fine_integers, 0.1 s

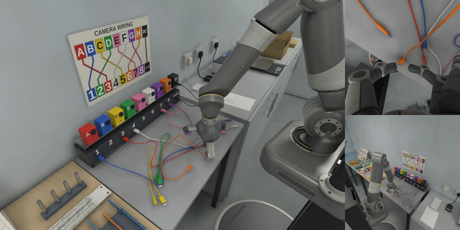R 358 198 905, 0 -9 -100, 78 -62 5, 26, tips 0 -26 158, 30 125 157, 0 24 160, -30 123 159. Base. Camera 1 725 1558, 59 -54 -60, -67 -75 1
35806,19761,90547,27592,13279,-586,2597,0,-2566,15796,3034,12475,15682,0,2361,15987,-3034,12263,15890,0,0,0

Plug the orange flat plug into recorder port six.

35704,19590,90087,28076,12253,-632,2632,0,-2596,15821,3034,12466,15691,0,2390,16001,-3034,12467,15691,16,0,1
